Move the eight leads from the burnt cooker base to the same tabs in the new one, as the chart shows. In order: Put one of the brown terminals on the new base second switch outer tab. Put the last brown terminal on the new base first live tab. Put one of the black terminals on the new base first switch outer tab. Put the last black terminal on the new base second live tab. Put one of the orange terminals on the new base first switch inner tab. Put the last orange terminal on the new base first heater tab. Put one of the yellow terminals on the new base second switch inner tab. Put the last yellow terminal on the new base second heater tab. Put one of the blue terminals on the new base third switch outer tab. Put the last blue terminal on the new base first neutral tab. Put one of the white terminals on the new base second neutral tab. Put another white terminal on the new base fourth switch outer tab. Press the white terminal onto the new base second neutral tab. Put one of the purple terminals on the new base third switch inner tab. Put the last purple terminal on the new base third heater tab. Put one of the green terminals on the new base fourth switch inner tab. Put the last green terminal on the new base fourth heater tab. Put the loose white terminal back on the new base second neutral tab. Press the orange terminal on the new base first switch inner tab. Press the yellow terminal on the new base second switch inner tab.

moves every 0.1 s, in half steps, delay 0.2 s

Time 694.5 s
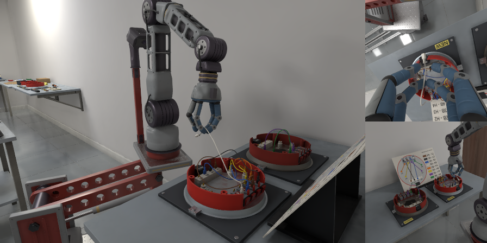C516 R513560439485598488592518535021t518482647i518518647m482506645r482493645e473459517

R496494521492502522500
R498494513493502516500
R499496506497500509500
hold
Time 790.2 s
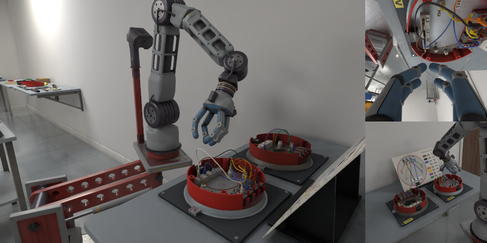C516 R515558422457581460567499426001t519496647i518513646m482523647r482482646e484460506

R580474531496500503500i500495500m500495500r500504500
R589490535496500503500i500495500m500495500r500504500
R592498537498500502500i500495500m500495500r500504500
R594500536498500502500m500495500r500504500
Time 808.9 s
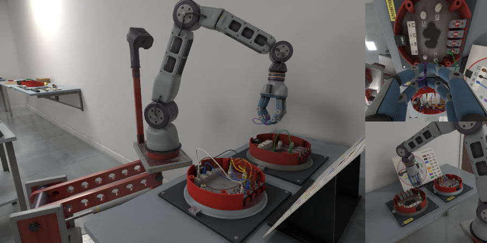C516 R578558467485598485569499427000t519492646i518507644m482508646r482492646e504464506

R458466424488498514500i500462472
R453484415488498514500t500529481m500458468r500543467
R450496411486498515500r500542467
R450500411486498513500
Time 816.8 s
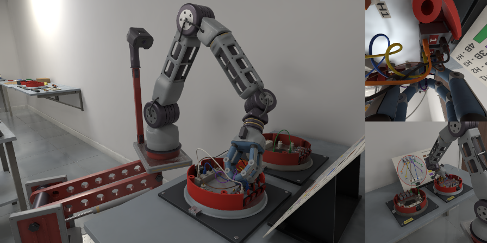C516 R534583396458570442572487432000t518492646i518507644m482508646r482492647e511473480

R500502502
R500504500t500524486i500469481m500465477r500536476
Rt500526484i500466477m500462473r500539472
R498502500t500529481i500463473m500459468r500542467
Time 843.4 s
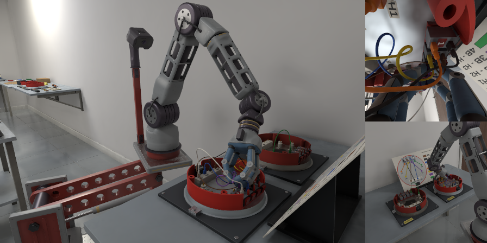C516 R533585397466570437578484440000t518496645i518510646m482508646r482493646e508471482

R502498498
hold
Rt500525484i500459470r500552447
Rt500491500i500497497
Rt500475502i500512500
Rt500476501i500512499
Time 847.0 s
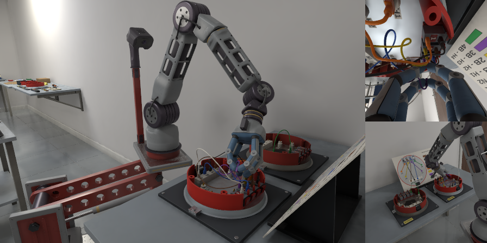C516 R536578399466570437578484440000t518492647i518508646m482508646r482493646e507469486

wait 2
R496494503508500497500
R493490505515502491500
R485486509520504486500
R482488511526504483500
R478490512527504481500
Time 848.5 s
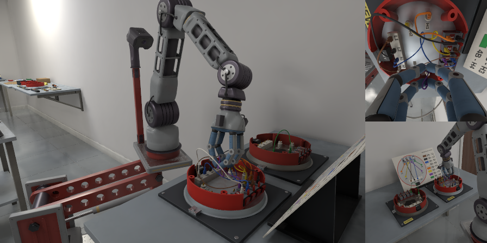C516 R523577407488597481569494428000t518492647i518508646m482508646r482493646e489464487

R474522502509502494500
R478520504
R482516503
R490508502
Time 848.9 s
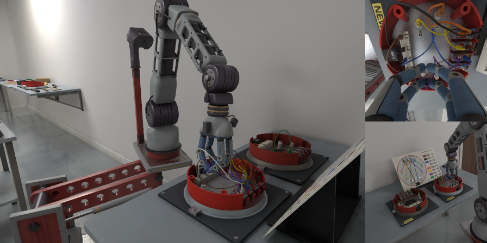C516 R517581408494599492568498426000t518492647i518508646m482508646r482493646e488465484

hold
hold
R498506498504500501500
R495514495509500503500
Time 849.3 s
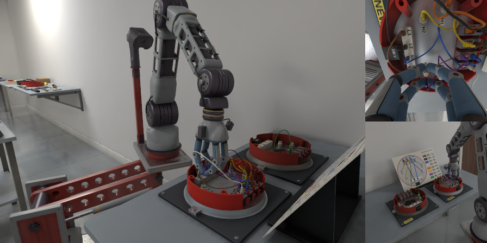C516 R515582409494599492568498426000t518492647i518508646m482508646r482493646e487465484

R495516493
R495516495504498501500
R495514497
R498512498
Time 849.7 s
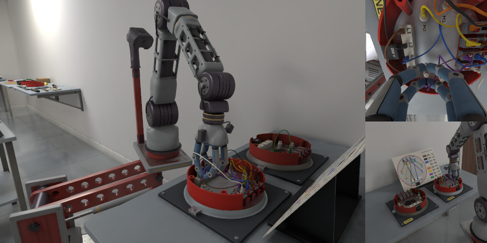C516 R514585408492600496568502426000t518492647i518508646m482508646r482493646e489467480

R498508500
R500506500
R502504500
R502504500
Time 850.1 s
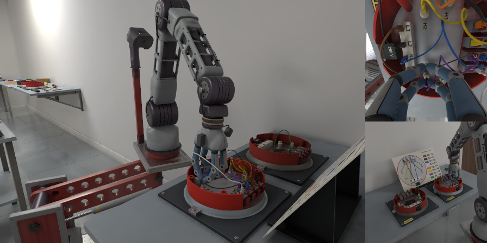C516 R514587408492600497568503427000t518492647i518508646m482508646r482493646e489467479

R500502498
R497502496
R498502500
R499500504
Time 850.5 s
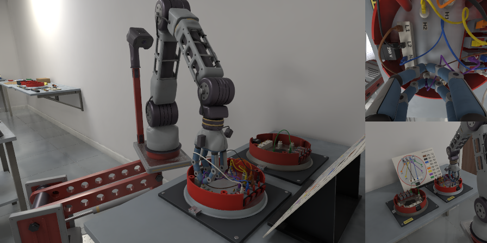C516 R514588407492600497568503427000t518492647i518508646m482508646r482493646e489467478

hold
hold
hold
R500502500
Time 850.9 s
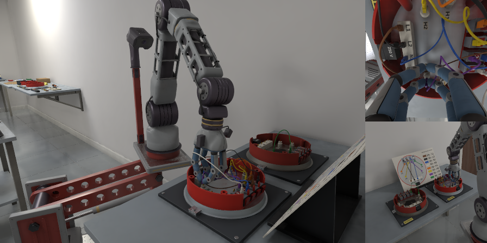C516 R514588408492600497568503427000t518492647i518508646m482508646r482493646e489467479

R500510500
R500518500
R500524500
R500524500
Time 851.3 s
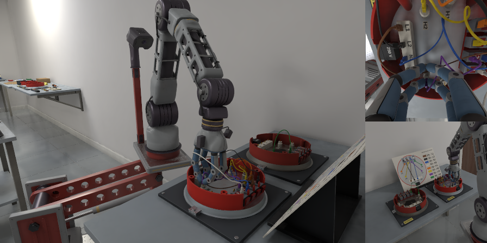C516 R514589408492600496568503427000t518492647i518508646m482508646r482493646e489468478

R500518500
R500518500
hold
hold
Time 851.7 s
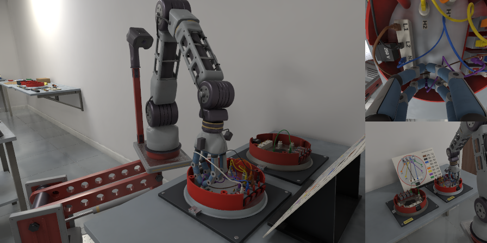C516 R514590408491600496568503427000t518492647i518508646m482507645r482493646e490468478

R500508500
R500500500
R498500500
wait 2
Rm500459469r500541468
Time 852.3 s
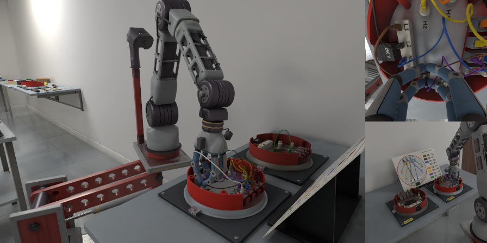C516 R514590408492600496568503427000t518492647i518508646m482508646r482494646e489468478

Rm500495495r500504496
Rm500510498r500489499
R500502500m500511498
Rm500513499r500487500
Rm500505502r500493502
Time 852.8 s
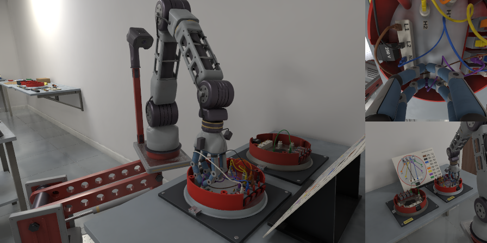C516 R514590408492600497568503427000t518492647i518508646m482512644r482490645e489468478

Rm500498502r500501502
Rm500494502r500506501
Rm500494501r500508500
Rr500509499
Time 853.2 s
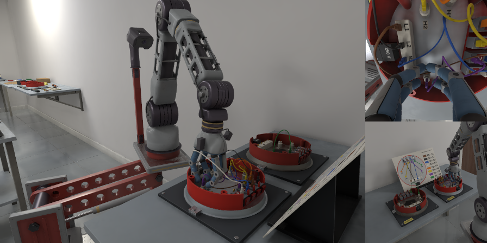C516 R514590408492600497568503427000t518492647i518508646m482519645r482482647e489468478

Rr500510499
Rr500508499
Rr500501500
R497496496r500497500
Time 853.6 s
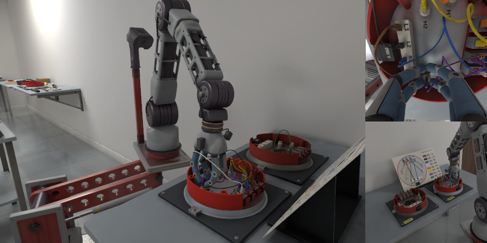C516 R514590408492600497568503427000t518492647i518508646m482514646r482491646e489468478

R495494495r500494500
R493490493r500492499
R493488493r500491500
R491486493r500491501
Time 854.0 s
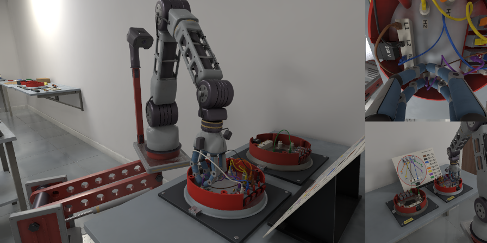C516 R513589407492600497568503427000t518492647i518508646m482514646r482490646e489468478

R491484495r500493503
R493482495r500496504
R495478497r500502503
R498470498r500505501
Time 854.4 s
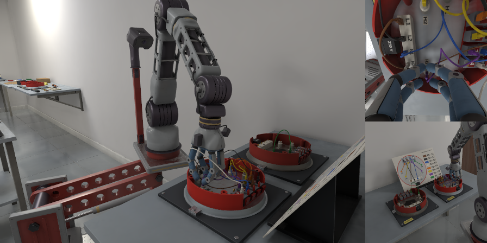C516 R512585406492600497568503427000t518492647i518508646m482514646r482484646e488467479

R500462500r500505499
R502448500m500501500r500501498
R504430499
R504414501
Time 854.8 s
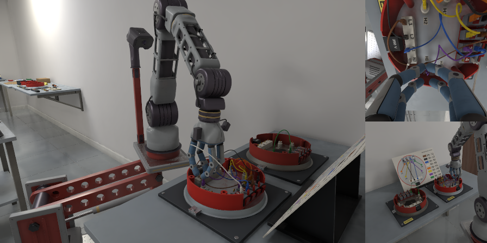C516 R512580406492600497568503427000t518492647i518508646m482513646r482490647e487466482

R507418503
R507426503
R507440503
R504466501
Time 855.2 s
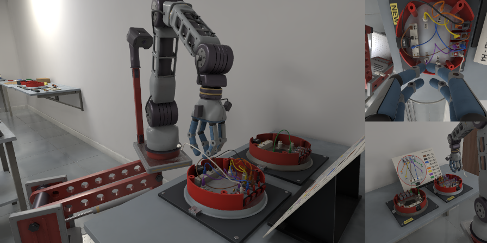C516 R513562406492600496568503427000t518492647i518508646m482515646r482487647e484463490

hold
hold
hold
hold
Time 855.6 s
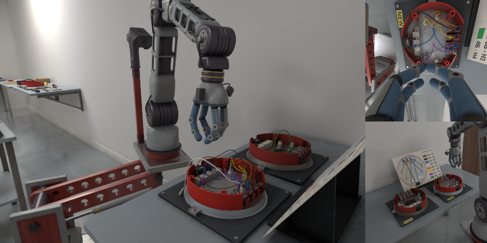C516 R513556406492600497568503427000t518492647i518508646m482515646r482487647e484463491

hold
R504482501t500504500i500497500m500498500r500503500
R511468506498500502500i500496500m500496500r500505500
R532468519495500505500
R556478531491500508500m500496500r500505500
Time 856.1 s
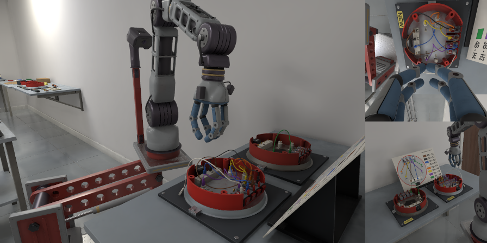C516 R514552407491600496568503427000t518494647i518507647m482513646r482489647e483462492

R576488542490500510500m500496500r500505500
R590496549488500512500m500496500
R596500552486500515500m500496500
R596500552486500515500m500496500
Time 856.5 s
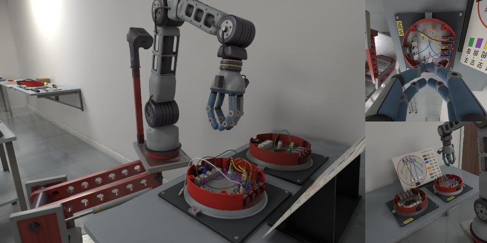C516 R530549415484598488568502427000t518494648i518507647m482509646r482494647e487462497

R596502552488500512500t500504498i500495498m500498499r500503498
R594502553488500512500t500505497i500493497m500496498r500506497
R596502552486500513500
R596502552486500513500t500505498i500493497m500495498r500506498
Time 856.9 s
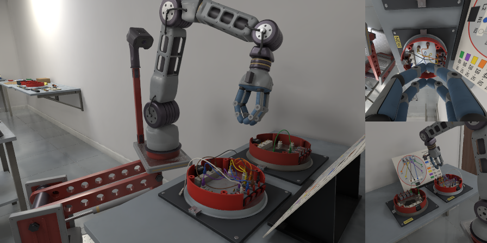C516 R550549427474594478568502426000t518495647i518507647m482508647r482495647e496463498

R596502552488500512500i500493497
R596502552488500512500
R596502552486500513500
R594506553486500513500m500496498
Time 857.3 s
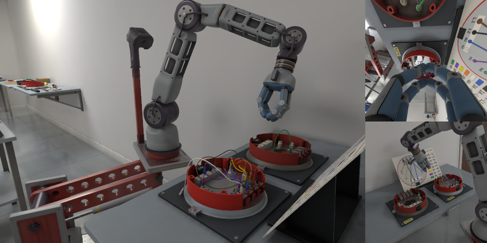C516 R571549438465588469567501426000t518495647i518507647m482508646r482495647e512468498

R592518551488500512500t500504498i500494497
R585534546488500514500
R569556537486500515500
R552576530486500513500
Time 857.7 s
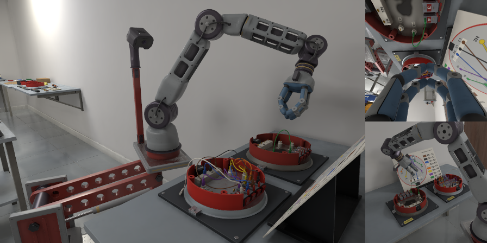C516 R591553449456580460567500426000t518495647i518507647m482508646r482496647e531478500

R534586518488498510500
R518586509491498508500t500503498
R505570503495500505500i500495498r500504498
R500550500m500496498
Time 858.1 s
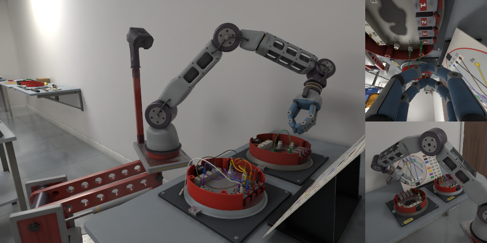C516 R599570454450572453568499426000t518494647i518507647m482508646r482496647e545489502

R500524500
R500508500t500509496i500488494m500489495r500512494
Rt500521488i500472482m500473484r500527482
Rt500531479i500459468m500460470r500539468
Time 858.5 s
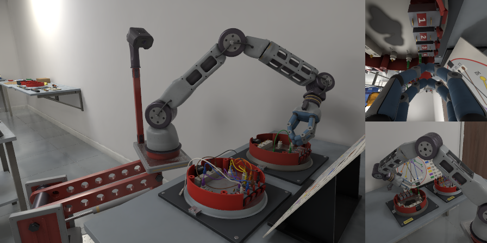C516 R599577454449572452568499426000t518495646i518506646m482508646r482496646e547491501

Rt500515490i500475484m500460469r500540467
Rt500490501i500508501r500539468
hold
Rt501493501i500508501r500539468
hold
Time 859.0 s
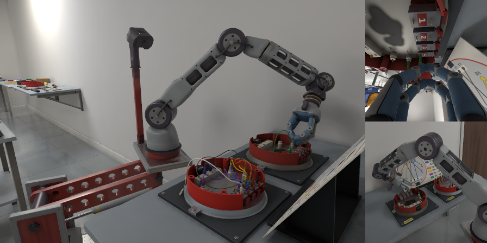C516 R599577454449572452568499426003t518490646i518508646m482507645r482497645e547491501

hold
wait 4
R494506503
R489514508
R487520508
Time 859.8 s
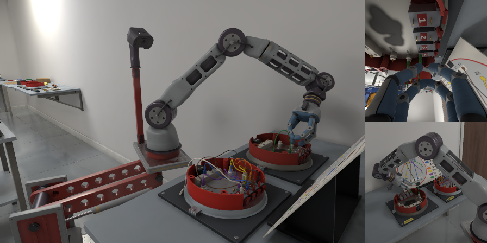C516 R599577454449572452568499426010t519487646i518513646m482507645r482497645e547491501

R487524504
R488522500
R491520495
R492518491
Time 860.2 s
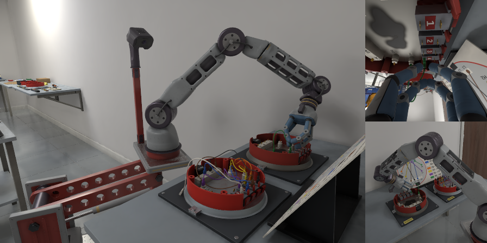C516 R596582455449572452568499426010t519487647i518513646m482507645r482497645e547491502

R493512493
R495506497
Ri500501501m500460470
R500504498i500502502
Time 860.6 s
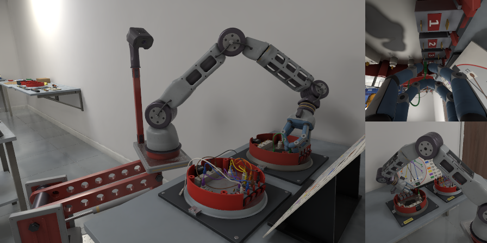C516 R594584454449572452568499426009t519487646i518512646m482507645r482498645e547491501

Ri500504503
Ri500505503
R498504498i500507502
R497506496i500507501
Ri500508500
Ri500508499
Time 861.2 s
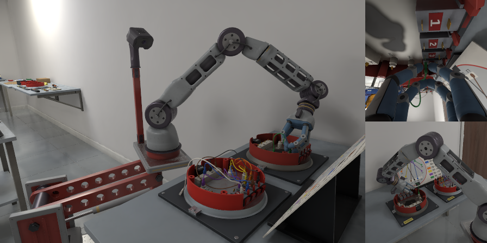C516 R594585454450572452568499427009t519487647i518512647m482507645r482498645e547491501

Ri500510499
Ri500511501
Rt500505500i500505503
Ri500494501
Ri500492501
Rt499503500i500492501
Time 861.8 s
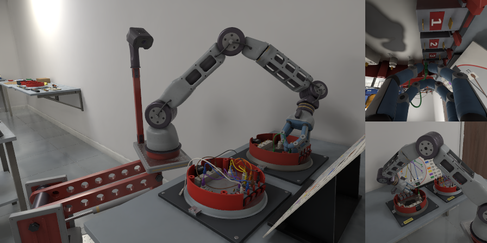C516 R594585454450572452568499427004t519490647i518510645m482507645r482498645e547490501

Rt499505499i500492500
Rt499507498i500493500
Rt499510496i500494500
Rt500512495i500495499
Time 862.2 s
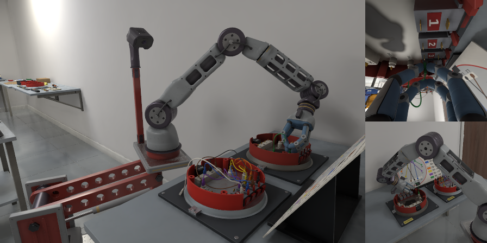C516 R594585454450572452568499426001t518490648i518507648m482507645r482498645e547491501

Rt500513493i500495498
Rt501514492i500497497
Rt501515491i500499497
Rt501515491i500499497
Ri500497497
Rt500498501i500501501m500479489r500521488
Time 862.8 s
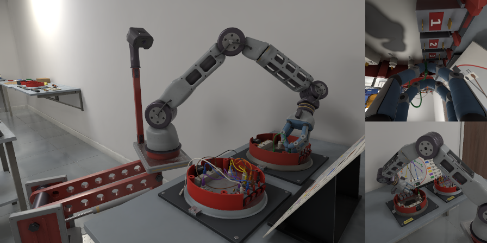C516 R594585454449572452568499426001t519493646i518510646m482507645r482498645e547491501

Ri500502501m500498501r500502501
Ri500503501
Rm500496501r500503501
Rm500494500
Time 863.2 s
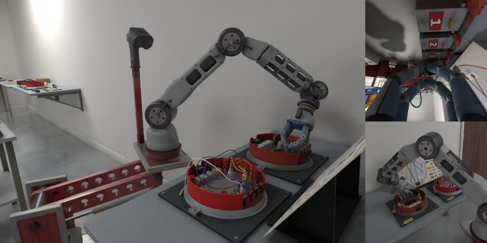C516 R594585454449572452568499426004t519490647i518510645m482509647r482497647e547491501

Rm500492499
Ri500502501m500495498
Rt500518491i500479489m500472483r500527483
Rt499533479i500460471m500453462r500545462
Rt499541467i500451453m500445442r500553441
Ri500452455m500446444
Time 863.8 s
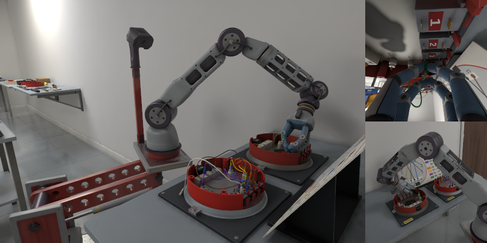C516 R594585454449572452568499426000t519491646i518508645m482507648r482497647e547491501

Rt500539468r500551443
hold
hold
Rm500474484r500524483
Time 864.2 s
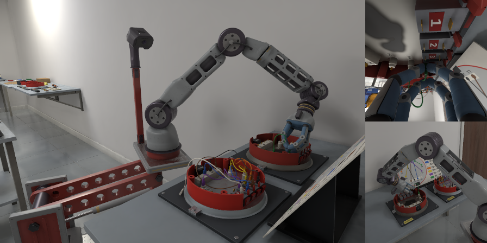C516 R594585454449572452568499426000t518493645i518507644m482507647r482499646e547491501

Rm500501499r500493500
hold
Rm500500499
hold
hold
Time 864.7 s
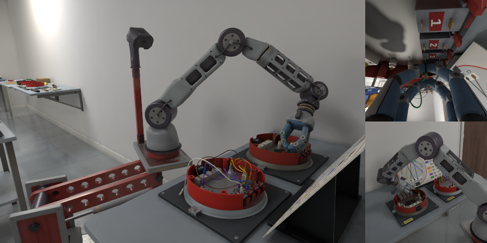C516 R594585454449572452568499426000t518493645i518507644m482509647r482495645e547491501

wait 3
R500498500
R500496500
R502492500
R502490502
R502488502
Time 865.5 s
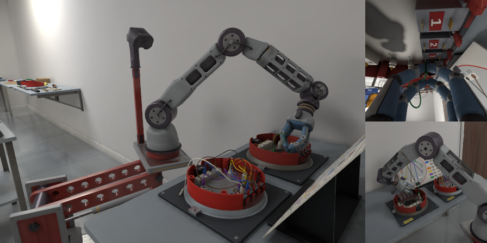C516 R594585454449571452568499426000t518493645i518507644m482509647r482495645e547491501

R502486502
R502482502
R502482502
R502482502
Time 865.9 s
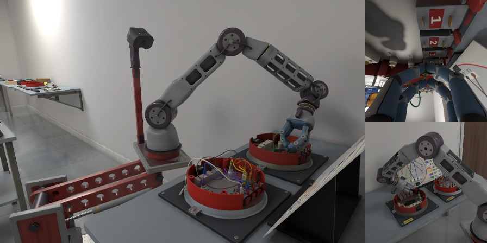C516 R594583454449571452568499426000t518493645i518507644m482509647r482494645e546490501

R500488500
R500490498
hold
hold
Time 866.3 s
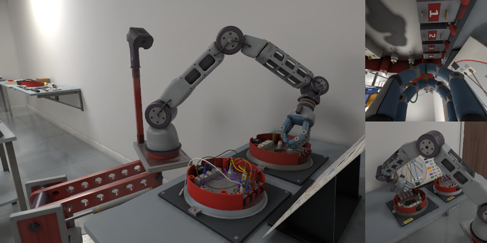C516 R594580454449572452568499426000t518493645i518507644m482509647r482494646e545489501

hold
R498482500502500498500
R498462500505500493500
R494454499512500488500
R492458499517500481500
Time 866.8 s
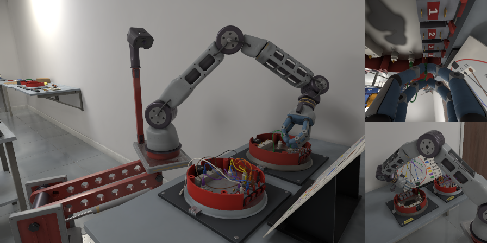C516 R594577454450573453568499426000t518493645i518507644m482509647r482494646e543487501

R486464500522500476500
R482474501524500474500
R476480502526500473500
R472486503526500473500
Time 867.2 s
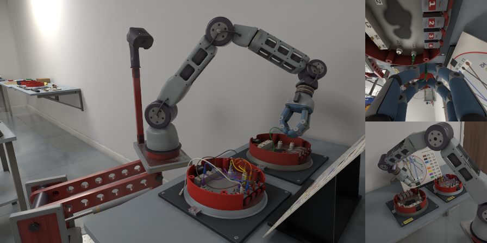C516 R592569454462585464567499426000t518493645i518508644m482509647r482493646e530477500

R472492503526500473500
R472500503526500473500
R472506501526500473500
R474514501526500473500
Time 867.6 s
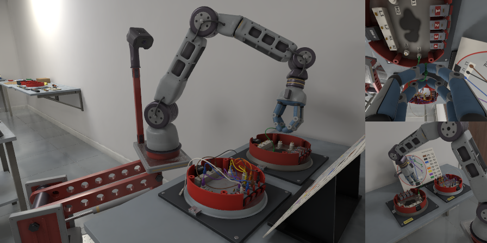C516 R587567455480596482567500426000t518493645i518508644m482509647r482493646e516470499

R478520502526500473500
R482524501524500474500
R487530498520500476500
R493538497517500481500
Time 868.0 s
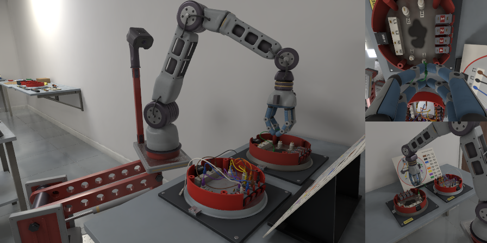C516 R582571456500600501568500426000t518493645i518508644m482509647r482493646e507466497

R496540499510500488500
R498534500505500495500
R500520500
R500508500
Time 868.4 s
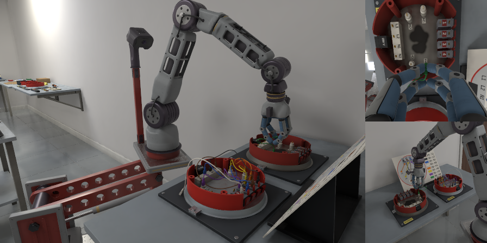C516 R581579456512599511568500426000t518493645i518508644m482509647r482493646e507467494

hold
hold
Rm500503500r500494501
hold
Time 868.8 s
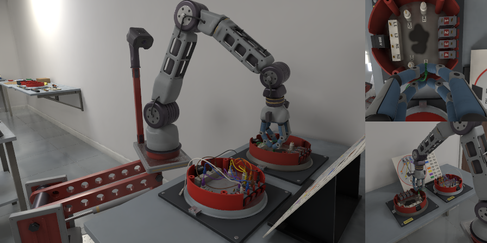C516 R581581456512599512568500426000t518493645i518508644m482509647r482493646e507467493

hold
hold
hold
hold
